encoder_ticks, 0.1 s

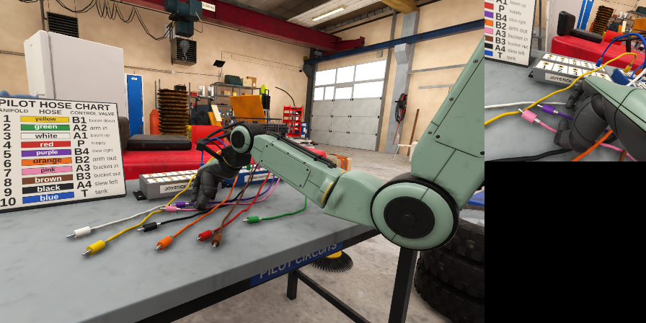R joints -4 12 97 0 -66 35, 694 77 850, 16 35 -92, 91 -41 1, 16, tips 22 32 128, 23 82 131, 8 52 90, -13 49 80. Torso joints 650. Camera 133 435 1100, 71 -68 -18, -69 -73 4
2005,2188,3153,2043,1293,2450,16,22,32,128,23,82,131,8,52,90,-13,49,80,650

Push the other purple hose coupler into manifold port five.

1991,2195,3141,2033,1296,2465,14,22,33,129,23,79,131,8,52,90,-13,49,79,650
